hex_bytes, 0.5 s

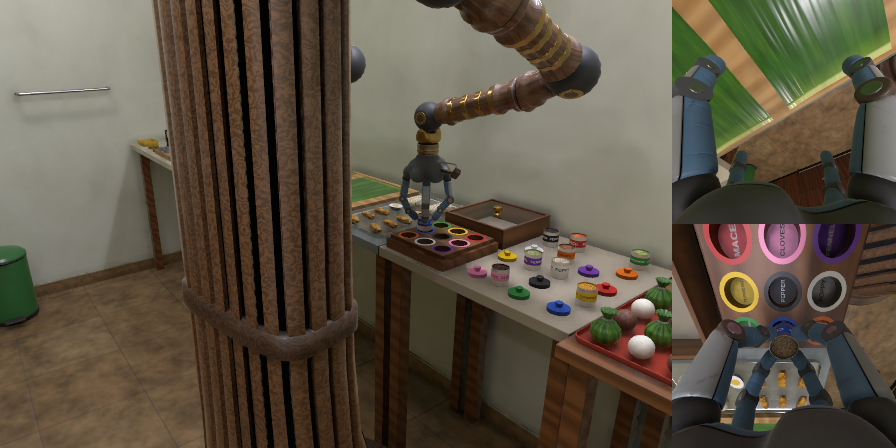R 251 494 1454, 0 100 0, -98 0 17, 36, tips 0 -28 178, 28 0 178, 0 28 178, -28 0 178. L -155 418 1959, 0 100 0, 71 0 -70, 195, tips 0 110 179, 110 0 179, 0 -110 179, -110 0 179. Base. Camera 581, -1 34 94, 100 2 0

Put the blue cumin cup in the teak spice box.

8047FB924800800800E3B800800800800800800800800800800800800800800800800800800000800800800800800800800800800800800800800800800
